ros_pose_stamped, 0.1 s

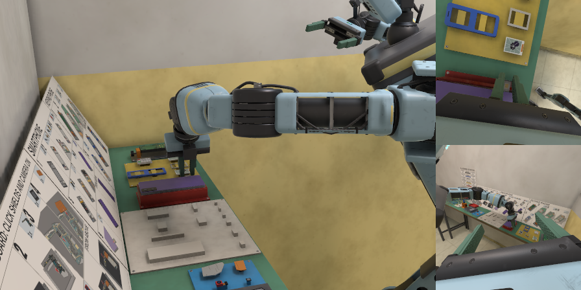R 322 -291 361, 54 84 -7, 79 -48 37, 110. L 653 38 40, 18 -36 -92, -87 -49 2, 17. Base. Camera 195 1258 501, 28 -92 -29, -96 -28 -4
right_pose: {position: {x: 0.3224, y: -0.2911, z: 0.3614}, orientation: {x: -0.566, y: -0.464, z: -0.650, w: 0.207}}
right_gripper: {position: 0.1100}
left_pose: {position: {x: 0.6531, y: 0.0378, z: 0.0404}, orientation: {x: 0.846, y: -0.493, z: 0.172, w: 0.110}}
left_gripper: {position: 0.0165}
base: {forward: 0.0000, left: 0.0000, turn_left: 0.000}

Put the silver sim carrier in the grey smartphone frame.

left_pose: {position: {x: 0.6522, y: 0.0396, z: 0.0403}, orientation: {x: 0.846, y: -0.493, z: 0.172, w: 0.110}}
left_gripper: {position: 0.0145}
base: {forward: 0.0000, left: 0.0003, turn_left: 0.000}
